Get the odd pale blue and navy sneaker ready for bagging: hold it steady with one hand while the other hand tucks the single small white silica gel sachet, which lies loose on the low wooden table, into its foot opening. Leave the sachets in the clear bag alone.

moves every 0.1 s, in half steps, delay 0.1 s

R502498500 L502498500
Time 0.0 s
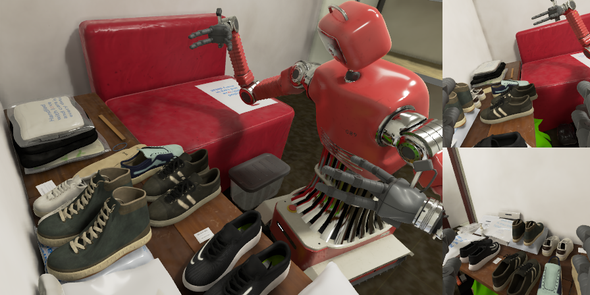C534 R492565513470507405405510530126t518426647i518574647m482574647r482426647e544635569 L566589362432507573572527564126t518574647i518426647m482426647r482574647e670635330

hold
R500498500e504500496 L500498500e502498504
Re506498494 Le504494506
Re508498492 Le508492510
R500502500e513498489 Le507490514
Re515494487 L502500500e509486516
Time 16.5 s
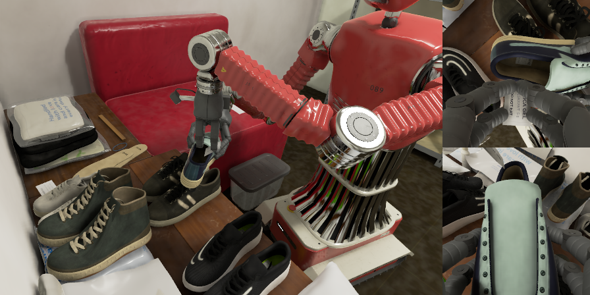C534 R492621424468549419406476522061t518461646i518538646m482544647r482456647e560634522 L494599399501600503505497600000t518506646i518493646m482484647r482520648e563566363

L470520501500496500500e491480518
L476526501502498502500e493496514
L482530503500498504500e498510510
L488526501500500506500
L492518502500500506500
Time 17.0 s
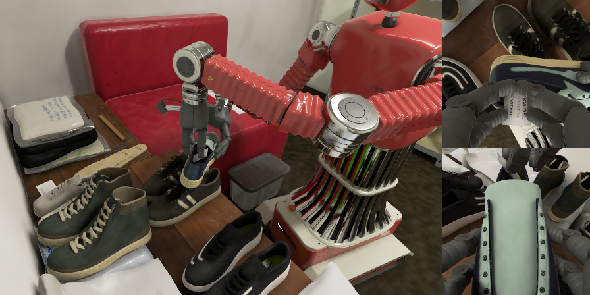C534 R492621425468549419406476522061t518461646i518538646m482544647r482456647e560634523 L486607400501600504502496600000t518506646i518493646m482484647r482520648e561563368

L498508500
hold
hold
Lr500492497
Lt500502500i500499499m500504498r500495498
Lt500511501i500491500m500498499r500499499
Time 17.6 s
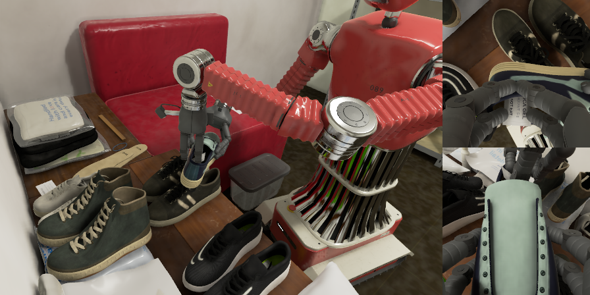C534 R492621425468549419406476522061t518461646i518538646m482544647r482456647e560634523 L485609400498600504502496600000t518506646i518493646m482484647r482520647e561565367

Lt500516500i500485500m500494499r500503499
Lm500494500
Lt500507500i500492501
hold
Lm500496500
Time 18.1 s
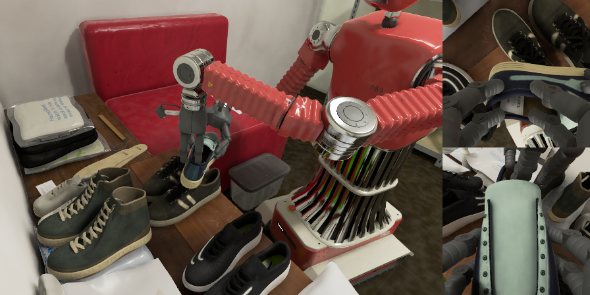C534 R492621424468549419406476522061t518461646i518538646m482544647r482456647e560634522 L485609400498600504502496600028t518522646i518478646m482480646r482522646e561565367

Li500499500
Lm500496501
hold
Lm500497501
hold
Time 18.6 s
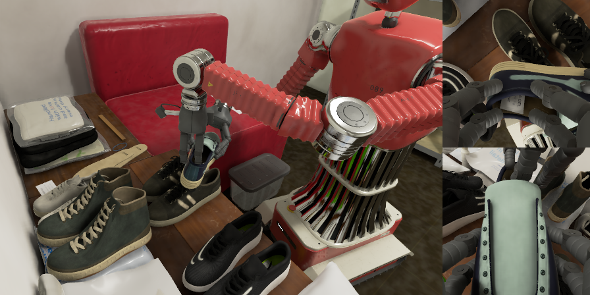C534 R492621424468550419406476522061t518461646i518538646m482544647r482456647e560634522 L485609400498600504502496600029t518523647i518477647m482477646r482523646e561565367

hold
hold
hold
L502494500
L506484500
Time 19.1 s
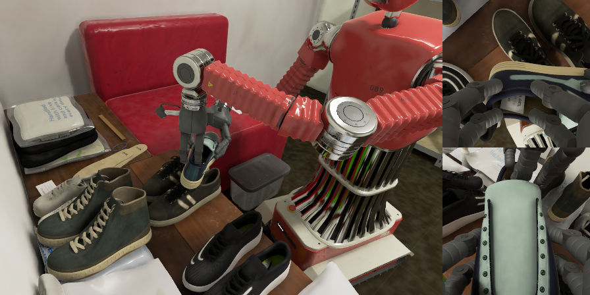C534 R492621424468550419406476522061t518461646i518538646m482544647r482456647e560634522 L485609400498600504502496600029t518523647i518477647m482477646r482523646e561565367

L512472499500500498500
L520458499500500496500m500500501
L522452501m500502500
L518456501500500498500e502478490
L514468501e502478490
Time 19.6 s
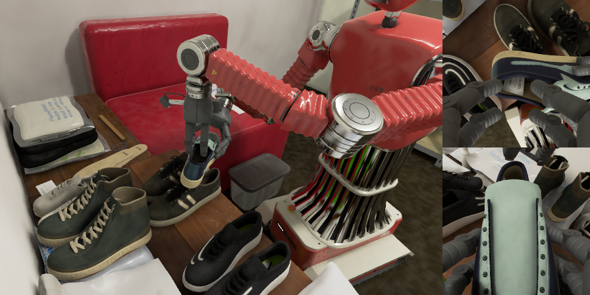C534 R492621425468549419406476522061t518461646i518538646m482544647r482456647e560634522 L489601400500600504502496600029t518523647i518477647m482476647r482523646e562562365

L508484498500500498500e500486496
hold
hold
hold
R489494512500504500500 L510494498500500504500t500502500i500498500m500499500r500502500
R475494523498510496500 L520490497500500510500t500505500i500495500m500495500r500505500
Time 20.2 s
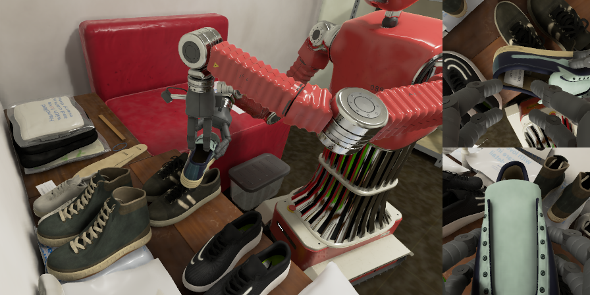C534 R492621425468549419406476522061t518461646i518538646m482544647r482456647e560634523 L490598399501600504502496600029t518523647i518477647m482477647r482523646e562559364

R456494536498516492500 L532488494499500518500t500508500i500492500m500492500r500508500
R444494547498520490500e490496506 L540484492499500522500t500510500i500490500m500489500r500510500
R435492557496524490500e490496504 L547482490501498526500t500511500i500489500m500489500r500511500
R429494561496526490500e486494503 L553482491501498530500t500511500i500488500m500488500r500512500
R427492563499526488500e480490503 L555482491501500530500t500511500i500488500m500488500r500512500
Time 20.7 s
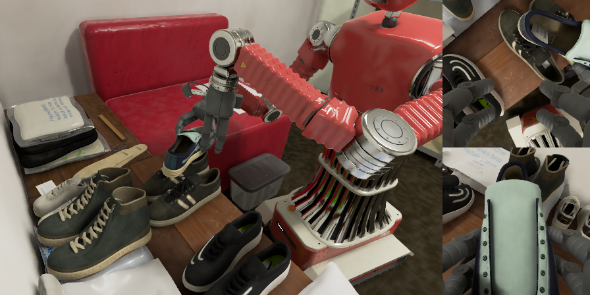C534 R479621435460551424409484537061t518461646i518538646m482544647r482456647e558633524 L498595397484599503502497600052t518534647i518467647m482466647r482533647e570564349

R427494563499528488500e478488501 L555480491499500530500t500511500i500488500m500488500r500512500
R427498561497528488500e478488501 L555480491499498528500t500511500i500488500m500488500r500512500
R427508561497526488500e480488499 L555482491501498530500t500511500i500488500m500489500r500512500
R435526551498524490500 L553484491501500530500t500509500i500490500m500490500r500510500
R444548541498520492500 L553484491499500528500t500506500
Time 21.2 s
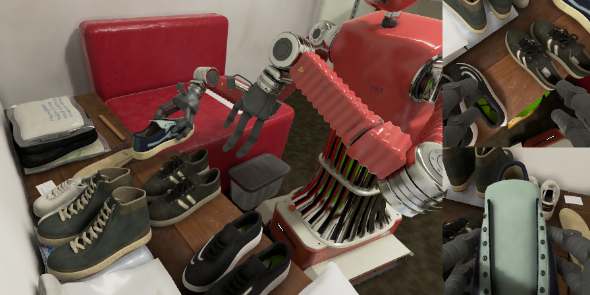C534 R458622453448555434420495559061t518461646i518538646m482544647r482456647e552629524 L512591394455589502501498600088t518552647i518448647m482448647r482552647e585569333

R461572526498514494500 L549484490499500526500
R475584513500508498500e519512489 L542484492499500522500
R488588501500504500500e523516485 L532488496501500516500
R494584498e521514489 L520492497500498510500
R498568496 L510496498500500506500
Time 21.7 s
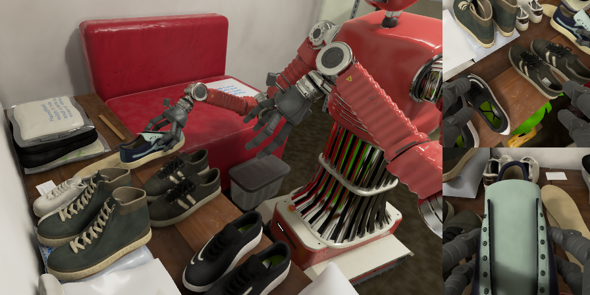C534 R447643459444557440427500568061t518461646i518538646m482544647r482456647e554631523 L523587392436577502501499600100t518558647i518442647m482442647r482558647e598572325

R500546496
R502528498t500533491i500452481m500450483r500553481 L502496500500500500500
R502520500
R502508500
hold
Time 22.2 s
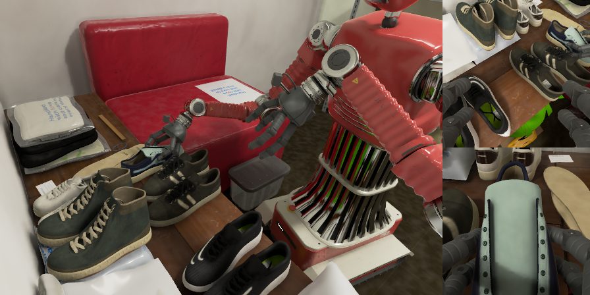C534 R447657458444557440427500568061t518461646i518538646m482544647r482456647e556632522 L524587392434575501501499600100t518558647i518442647m482442647r482558647e600572324

hold
R500496500t500525495i500462489m500461490r500541489
Rt500509499i500486498m500486499r500515499
Rt500499500i500500501m500500501r500500501
Ri500501500m500500501
Rm500499500r500501500
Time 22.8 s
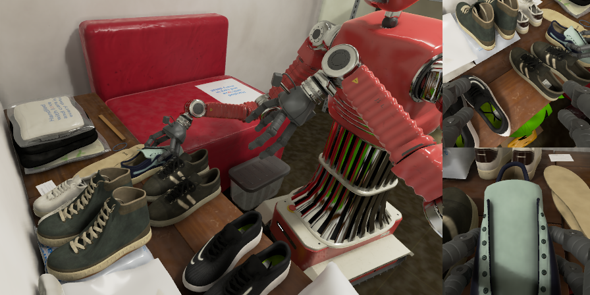C534 R447657458444557440427500568066t518458646i518540647m482547647r482453647e556632522 L524587392434575501501499600100t518558647i518442647m482442647r482558647e600572324

Rt500501500m500499500r500501500
Rt500499500i500501500m500501500r500499500
Rt500494500i500506500m500504500r500496500
Rt500490500i500512500m500508499r500492499
Rt500487500i500514500m500511499r500488499
Rt500489500i500512499m500511499r500489499
Rt500494500i500506500m500506500r500495500
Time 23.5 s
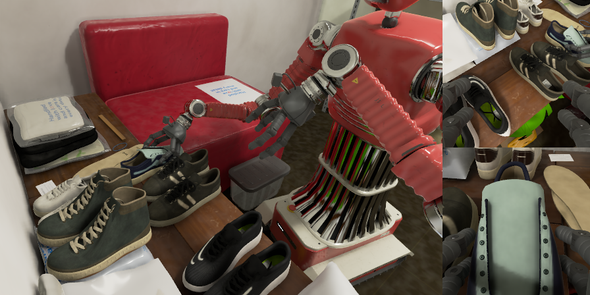C534 R447657458444557440427500568090t518447646i518553647m482556647r482444647e556632522 L524587392434575501501499600100t518558647i518442647m482442647r482558647e600572324

Rm500501500
Rm500498500r500502500
Rm500497500r500503500
hold
hold
hold
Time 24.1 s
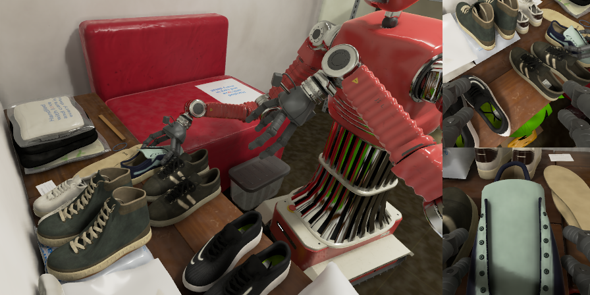C534 R447657458444557440427500568102t518441646i518559647m482559646r482441646e556632522 L524587392434575501501499600100t518558647i518442647m482442647r482558647e600572324

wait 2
R502494502
R504482504
R508466506
R513448513e504500510
R521436521e507500516
R532426534e513500531
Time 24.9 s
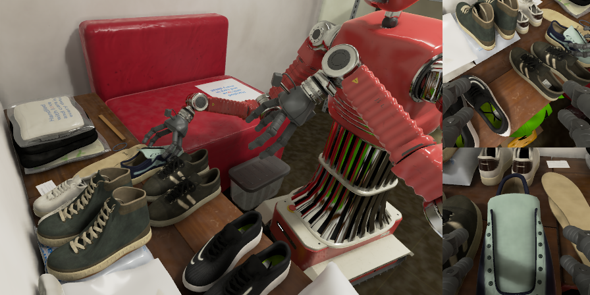C534 R449649460444557440427500568102t518441646i518559647m482559646r482441646e557632523 L524587392434575501501499600100t518558647i518442647m482442647r482558647e600572324

R542424546e518500543
R552428553e524500549
R555436555e528498551
R551444555e526496547
R546450550e522496543
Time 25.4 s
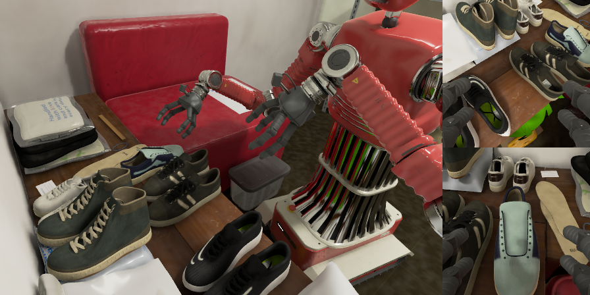C534 R461630474443557440427499569102t518441646i518559647m482559646r482441646e562632535 L524587392434575501501499600100t518558647i518442647m482442647r482558647e600572324

R534462536e515496531
R523472525e509496520
R511484513
hold
hold
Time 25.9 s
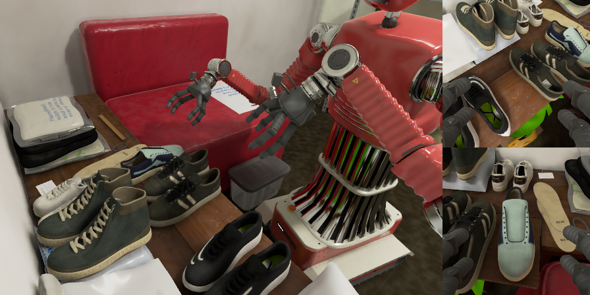C534 R468623481444557440427500568102t518441646i518559647m482559646r482441646e566631543 L524587392434575501501499600100t518558647i518442647m482442647r482558647e600572324

hold
R502498500
hold
hold
hold
